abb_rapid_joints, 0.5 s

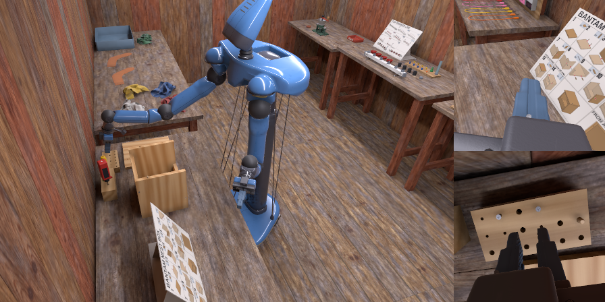R joints 11 54 49 0 -91 1, 746 -342 116, 20 -4 -98, -20 -98 0, 20. L joints 47 -4 142 1 -64 -1, 401 553 275, 67 69 -27, 72 -70 0, 0. Torso joints 584. Base. Camera 973 1380 1300, -42 -69 -60, -86 51 2
T_ROB_R: MoveAbsJ [10.6,53.6,48.8,-0.4,-90.5,1.1], vmax, fine, tool0;
T_ROB_R: g_MoveTo 20.0;
T_ROB_L: MoveAbsJ [47.1,-4.0,142.1,1.5,-63.6,-1.1], vmax, fine, tool0;
T_ROB_L: g_MoveTo 0.0;
Set_torso [584.0];
Set_base [0.0,0.0,0.0];

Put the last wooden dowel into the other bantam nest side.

T_ROB_R: MoveAbsJ [16.8,51.5,48.2,1.0,-85.1,-5.0], vmax, fine, tool0;
T_ROB_L: MoveAbsJ [47.1,-4.1,142.1,1.4,-63.5,-1.1], vmax, fine, tool0;
T_ROB_L: g_MoveTo 0.2;
Set_base [0.0,0.1,0.0];
